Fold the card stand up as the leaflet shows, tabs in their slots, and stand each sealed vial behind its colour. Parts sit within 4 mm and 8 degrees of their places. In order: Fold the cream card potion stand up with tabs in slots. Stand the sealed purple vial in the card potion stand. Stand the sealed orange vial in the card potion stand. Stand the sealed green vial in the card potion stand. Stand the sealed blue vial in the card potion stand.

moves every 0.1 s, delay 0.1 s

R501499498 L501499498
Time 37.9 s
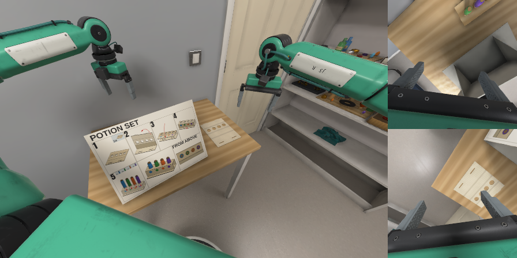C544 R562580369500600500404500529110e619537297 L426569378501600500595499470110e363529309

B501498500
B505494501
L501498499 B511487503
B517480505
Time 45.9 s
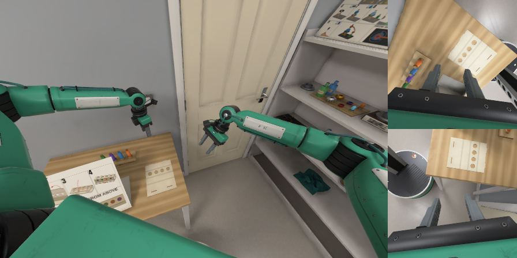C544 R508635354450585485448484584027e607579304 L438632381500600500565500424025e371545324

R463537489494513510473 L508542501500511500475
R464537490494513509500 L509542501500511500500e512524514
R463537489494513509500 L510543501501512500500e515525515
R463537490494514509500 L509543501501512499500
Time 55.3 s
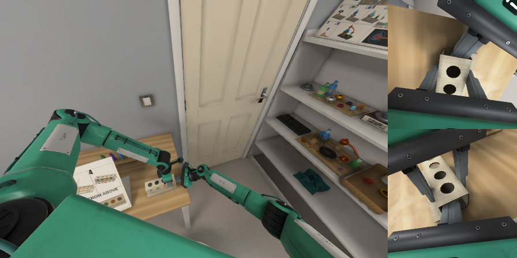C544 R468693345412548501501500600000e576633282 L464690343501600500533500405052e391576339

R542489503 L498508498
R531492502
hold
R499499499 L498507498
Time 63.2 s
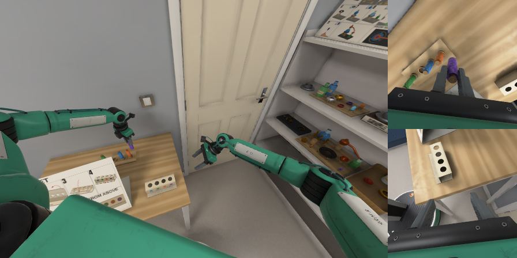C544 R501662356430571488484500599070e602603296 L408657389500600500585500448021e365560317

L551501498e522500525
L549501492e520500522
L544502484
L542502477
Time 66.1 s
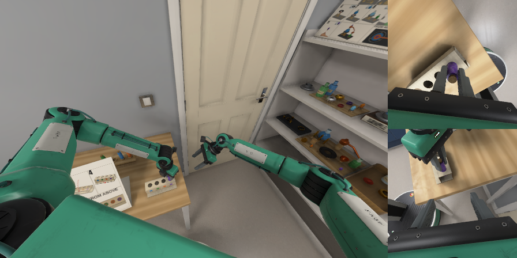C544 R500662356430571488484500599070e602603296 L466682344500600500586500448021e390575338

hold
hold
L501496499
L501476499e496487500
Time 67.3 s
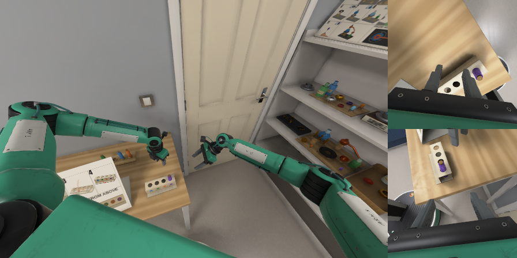C544 R500662356430571488484500599070e602603296 L450667364500600500586500448040e377563330

L466495543
L464496539
L462498536
L459499529
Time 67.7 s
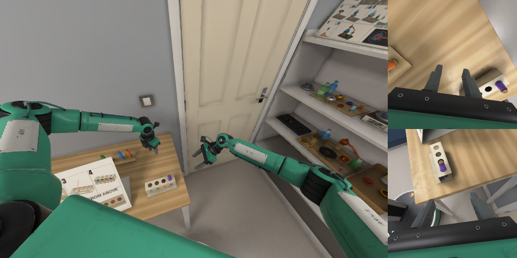C544 R500662356430571488484500599070e602603296 L435666382500600500586500448040e375563328

L457499522500500500500e494500494
L453499512e491500492
L451501505e488499488
L448502498
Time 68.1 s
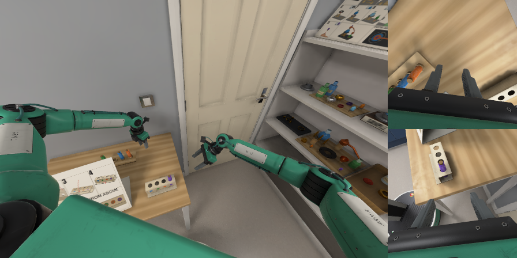C544 R500662356430571488484500599070e602603296 L416666391501600500585499448040e370562323

L447503494500501501500
L451507492
L459509493
L477506496
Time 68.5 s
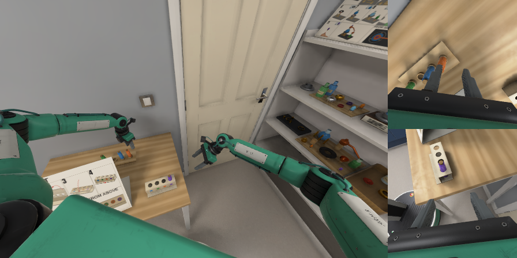C544 R501662356430571488484500599070e602603296 L395669390500600500585500448040e364564316

L492501498
hold
hold
hold
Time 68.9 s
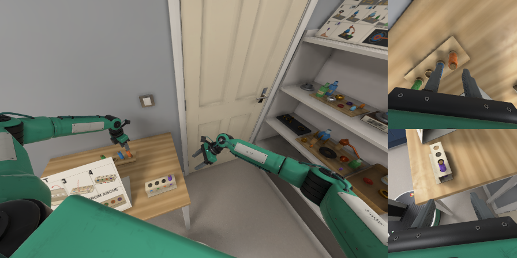C544 R501662356430571488484500599070e602603296 L391670389500600500585500447040e363564315

hold
hold
L501499498
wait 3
L501510498
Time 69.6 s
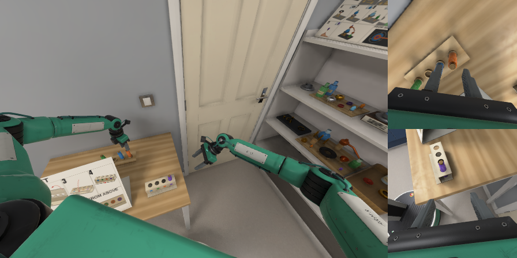C544 R500662356430571488484500599070e602603296 L391670389500600500585500448040e363564315

L501522498
L501527499
L501524499e512510513
L500513499
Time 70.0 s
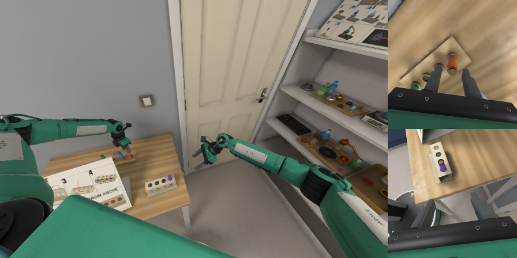C544 R501662356430571488484500599070e602603296 L391680389500600500585500448040e367568319

L501503499
hold
L500498498500500500480
hold
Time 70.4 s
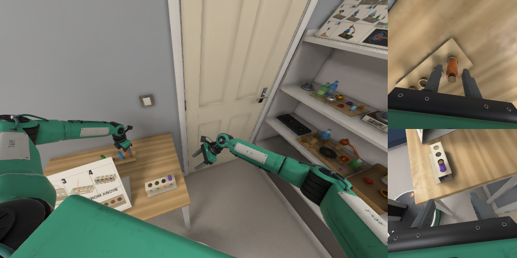C544 R500662356430571488484500599070e602603296 L391682389500600500585500448040e367568320

hold
hold
L501497499501500500495
L501485499
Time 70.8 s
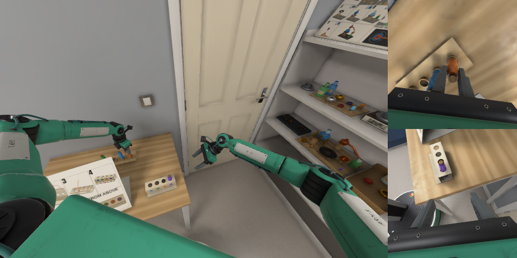C544 R500662356430571488484500599070e602603296 L391682389500600500585500448021e367568319

L503472499
L513466500
L525470501
L542479504e512493515
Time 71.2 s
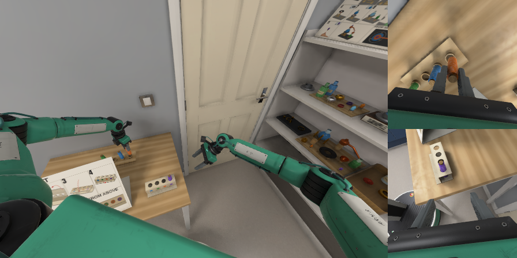C544 R501662356430571488484500599070e603603296 L396670390500600501585500448021e365564317

L553488506
L556492503
L554494497
L549494488
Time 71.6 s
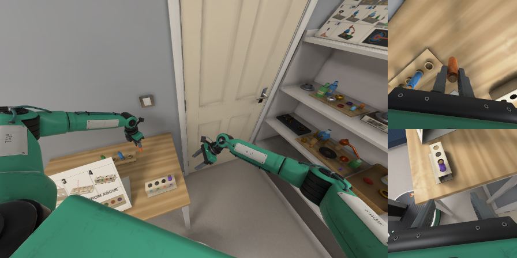C544 R500662356430571488484500599070e602603296 L418667390500600500585500448021e371563324

L545495479e512498512
L540496470e508496508
L536497463
R501499499 L532499455
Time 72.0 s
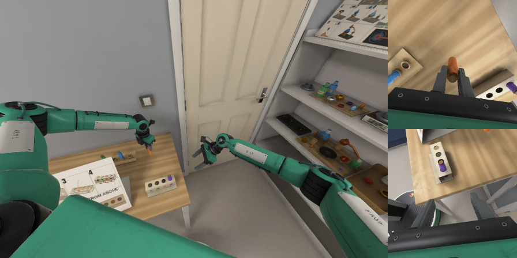C544 R500662356430571488484500599070e602603296 L435665379500600500585500448021e374562327

L530500451
L529500448
L529500448e504501504
L530500448500499500500
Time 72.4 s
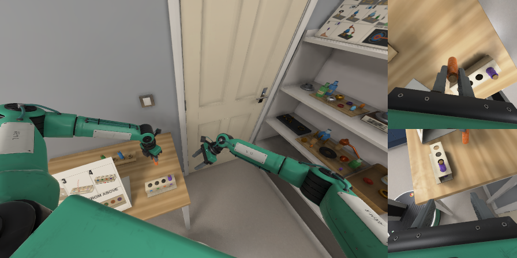C544 R500662356430571488484500599070e602603296 L447666358500600500585500448021e373562327

L529500451
L524506459
L517512471
L509510483
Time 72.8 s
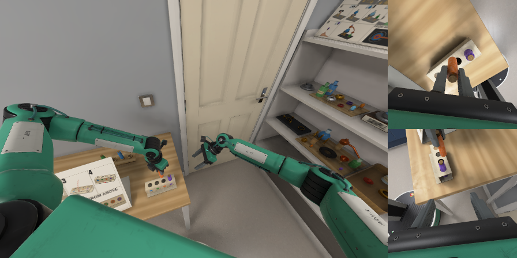C544 R500662356430571488484500599070e602603297 L456668342499600500586501448021e377566330

hold
L501499498
hold
L501499499
L501503500
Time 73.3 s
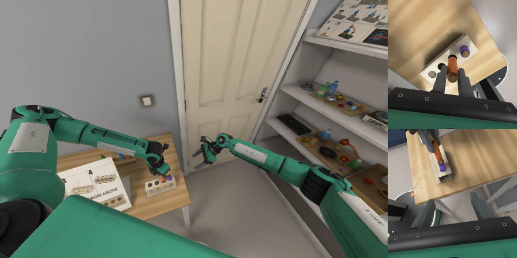C544 R500662356430571488484500599070e602603296 L457669340500600500586500448021e378567331

L501507500
L500511500
L500514499
L500518498e508508505
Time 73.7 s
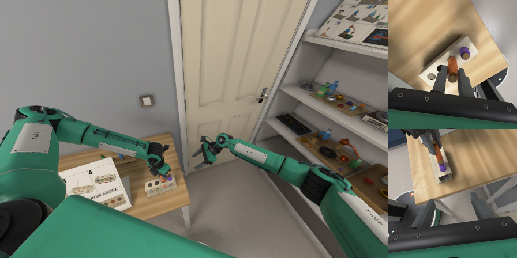C544 R500662356430571488484500599070e602603296 L457673341500600500586500448021e379569331

L501521498e510509506
L500520499e509510505
L500515499500500500519e505507503
L500508499
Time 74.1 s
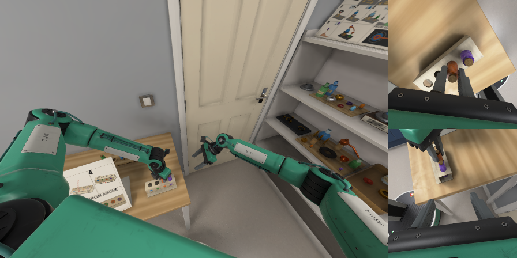C544 R500662356430571488484500599070e602603296 L457682341500600500586500448021e382573333

hold
hold
L501495499
L501476499
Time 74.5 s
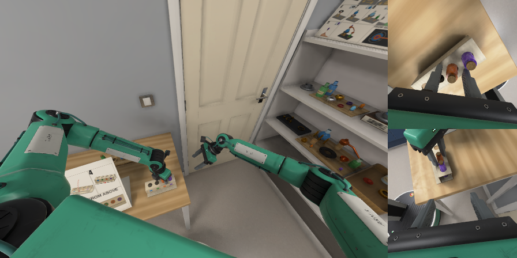C544 R500662356430571488484500599070e602603296 L457683340500600500586500448040e383573333

L499458501
L493459512
L485472525e487481492
L478486537e490487493
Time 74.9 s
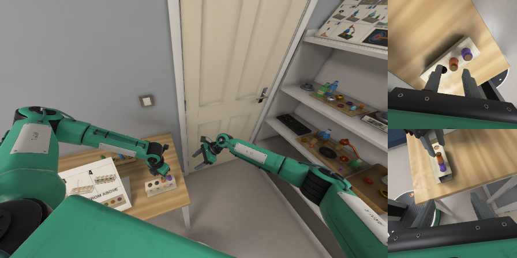C544 R500662356430571488484500599070e602603297 L455670344500600500586500448040e376565330

L474493545e492491494
L473496547e496494497
L473496547e500496500
L472496547e502497502
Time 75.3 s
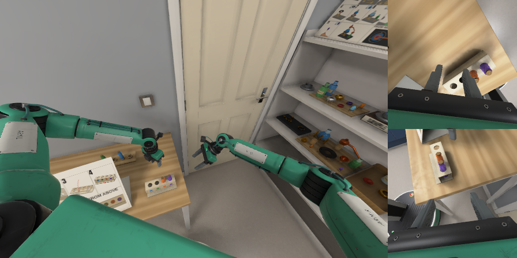C544 R500662356430571488484500599070e602603296 L444667363500600500586500448040e374562327

L471497544
L469497540
L467497534
L463497525
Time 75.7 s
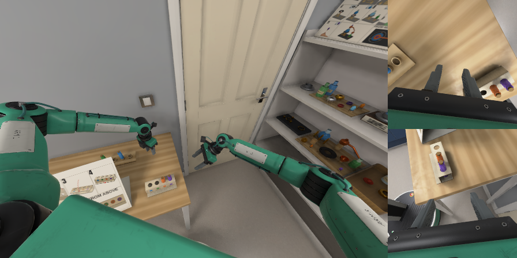C544 R500662356430571488484500599070e602603296 L432666382500600500586500448040e373562327

L460498517
L456499509e490499490
L453500502e488499488
L450500496e483499481
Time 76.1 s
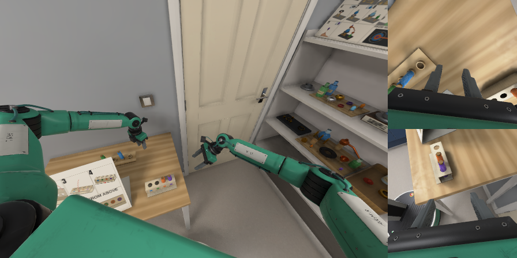C544 R500662356430571488484500599070e602603296 L414666389500600500586500448040e368562321

L447500490e482499479
L446500487500500500500e482499477
L446501486
L447502486500501500500
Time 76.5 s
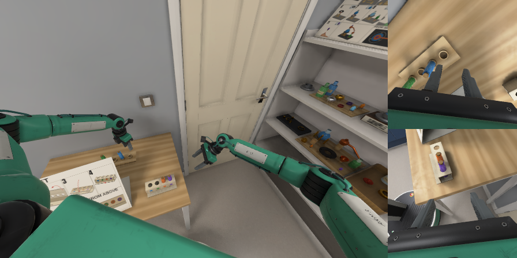C544 R501662356430571488484500599070e602603296 L392667386500600500585500448040e360562311

L447500487
L446500487
L448501487
L452505488
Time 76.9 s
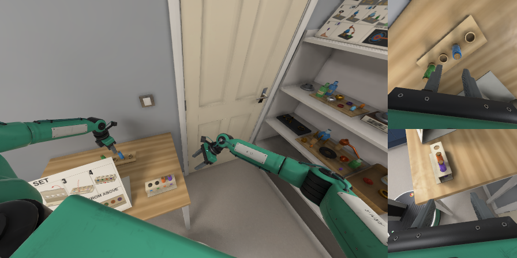C544 R501662356430571488484500599070e602603296 L369668381501600500585500447040e354562302

L461507489
L478504494
L493500497
hold
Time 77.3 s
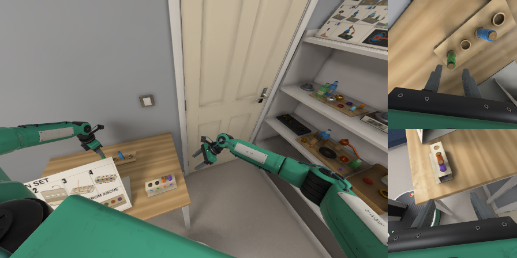C544 R501662356430571488484500599070e603603296 L355670378501600500585500447040e354562300

hold
hold
L500511499
L500523500
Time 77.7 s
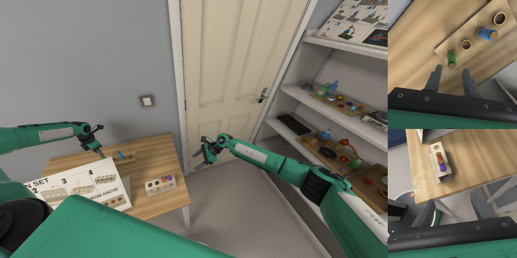C544 R501662356430571488484500599070e602603296 L355671378500600501585500447040e354563301

L501528500e513508523
L501523500e512507520
L501512500e507507511
hold
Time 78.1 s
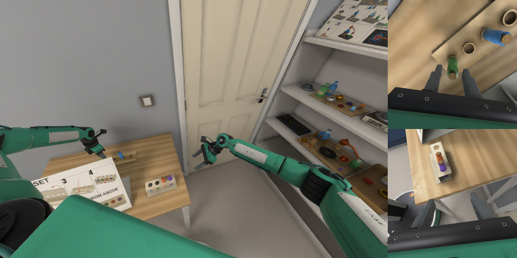C544 R501662356430571488484500599070e602603296 L355682378500600500585500447040e357566306

hold
L501498498500500500480
hold
hold
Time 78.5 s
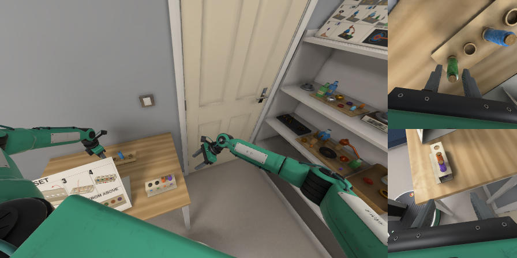C544 R501662356430571488484500599070e603603296 L355682378500600500585500448026e357566307

hold
L501496499500500500495
L501486499
L501473499
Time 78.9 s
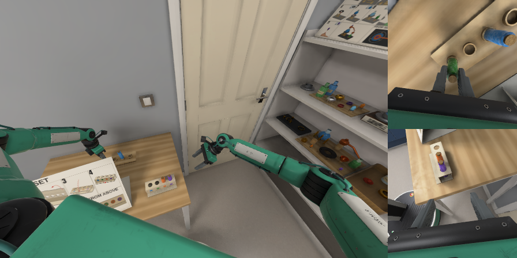C544 R501662356430571488484500599070e602603296 L355681378500600500585500447021e357565305

L500460499
L501454498
L507455499
L516463502
